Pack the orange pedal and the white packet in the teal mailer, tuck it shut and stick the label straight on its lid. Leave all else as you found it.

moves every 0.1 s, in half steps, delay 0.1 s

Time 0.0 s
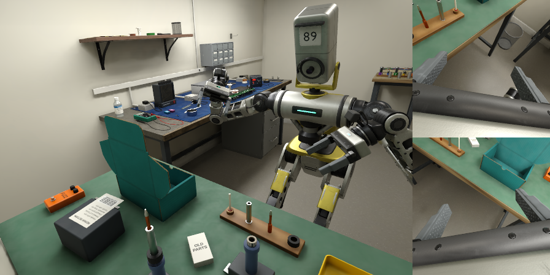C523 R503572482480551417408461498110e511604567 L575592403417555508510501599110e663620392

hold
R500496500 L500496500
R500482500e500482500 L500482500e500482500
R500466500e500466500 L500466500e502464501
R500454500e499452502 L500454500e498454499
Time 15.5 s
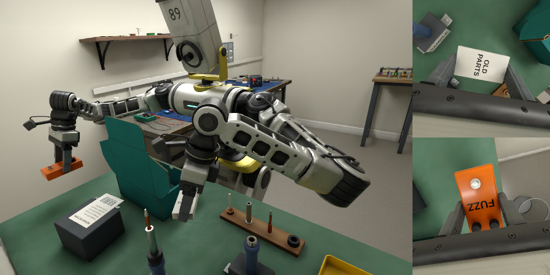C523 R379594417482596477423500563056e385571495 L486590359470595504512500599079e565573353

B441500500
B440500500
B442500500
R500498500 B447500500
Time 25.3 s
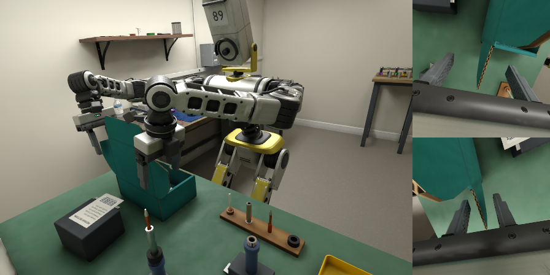C523 R417581417516598487435500424031e424549491 L468581375484598513563500578087e543547389

L500500500500500500460
L500500500500500500460
L500500500500500500483
hold
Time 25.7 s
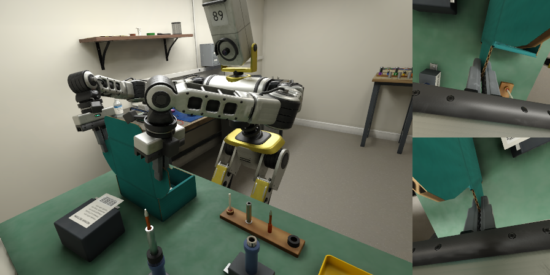C523 R417581417516598487435500424002e424549491 L467581375484598513563500578004e543547389

hold
R502500501500506500500 L501500503500494500500
R504500505500520500500 L503500506500480500500
R508500507500534500500 L504500509500466500500
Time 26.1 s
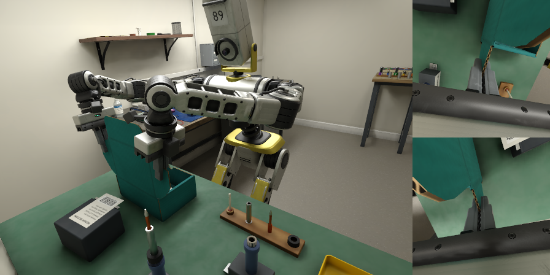C523 R417581417516598487434500425002e424549492 L468581375483598513562500579002e543547389

R511500509500544500500 L505500512500454500500
R513500510500550500500 L506500515500448500500
R514500508500554500500 L505500516501446498500
R515500506500554500500 L503500515501446498500
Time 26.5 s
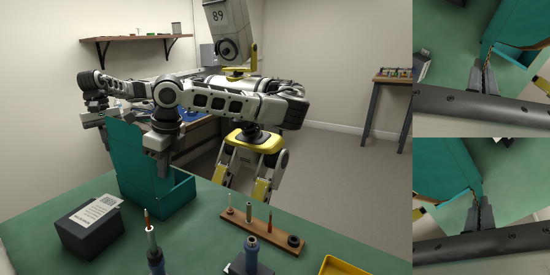C523 R419581419510598482414500449002e421550497 L469581378480598507534500594002e548547387

R516500504500554500500 L501500514501446498500
R517500503500554500500 L501500514501444498500
R516500500500554500500 L498500515501444498500
R517500498500552500500 L497500514501446498500
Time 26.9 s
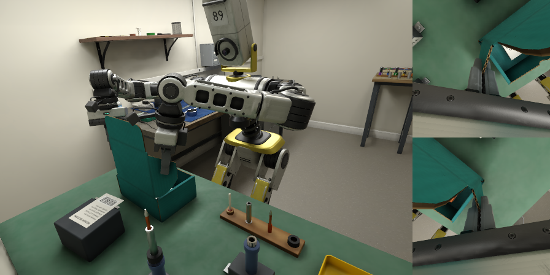C523 R422581420503598479401500488002e420550500 L469581381479598499494500600002e550547387

R517500498500552500500 L497500514501446498500
R516500495500554500500 L495500513501446498500
R516500495500554500500 L492500514501446498500
R516502495496552503500 L494500515499446502500
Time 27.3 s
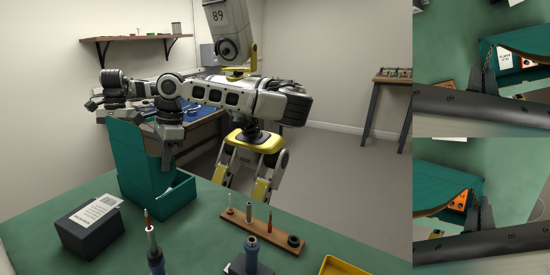C523 R426581420495598480404500528002e420550499 L468581385481598491455500589002e549545387

R517504498492552507500 L496502516494446506500
R520508505482544513500 L501508519486454513500
R523514513470534520500 L510512524477464521500
R522522519463522525500 L517518528468478528500
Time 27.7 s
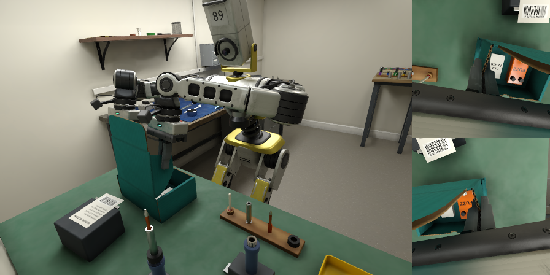C523 R430582419482596477421500561002e420550499 L467582388480595478425500566002e547544388

R520526522460510530500 L519524524465488531500e534506489
R517532523459504532500 L520530522462496531500e527506492
R515534522459502532500 L520532522460498530500e515514494
R513532521466500529500 L515530518467498527500e502524497
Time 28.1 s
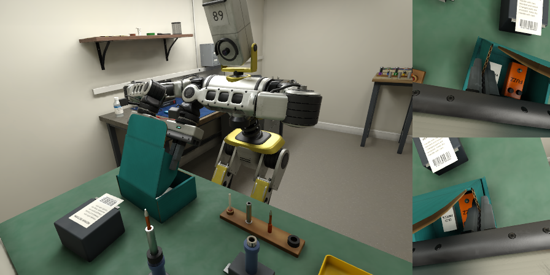C523 R434587424460578453426503568002e416555509 L471587394461578451419497559002e555545385

R507528516471500523500 L509526512474498522500
R504520509481502514500 L505518507483498514500
R503510504 L503508504
R499504502 L500502500501500498500
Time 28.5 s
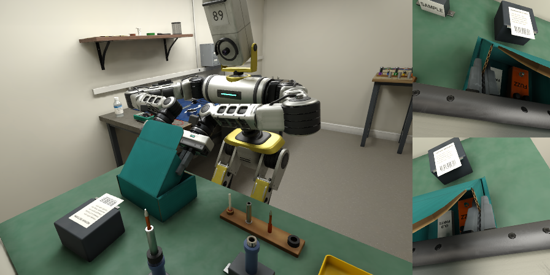C523 R437592427447558437425504567002e415561513 L473593397449557435419495559002e555551385

hold
hold
R513488518501500498528
R524474534501500494500
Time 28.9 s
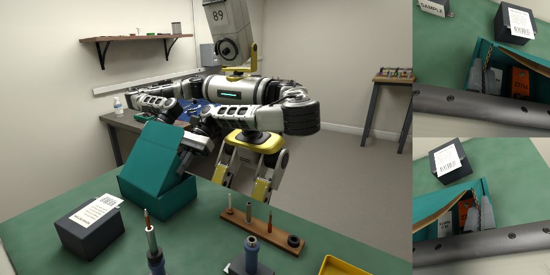C523 R437592427447557438426505567002e415562513 L473593397449557436420495560002e555551385

R529470534499496474500
R521482528500492452500
R516488525501490441500
R515488522500490438500
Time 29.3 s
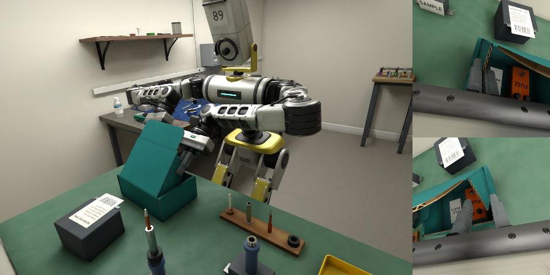C523 R443587435465568436427523564030e414560521 L473593397449558437420495560002e555551385

R516486520500490438500e500496573
R516486520501490436500e503494573
R515484522501490436500e507502566
R515482522500492438500e508512555
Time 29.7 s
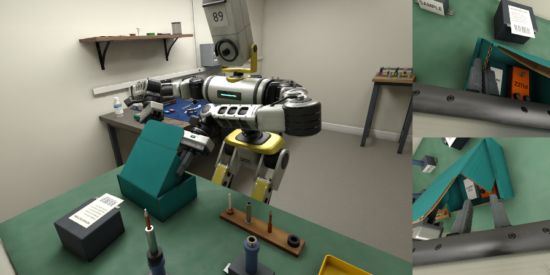C523 R446584439505575434441555559030e414559537 L473593397449558437420495560002e555551385

R518482521500490438500e509516546
R518480521499490436500e510516540
R515478522499490436500e510514535
R512476523500490438500
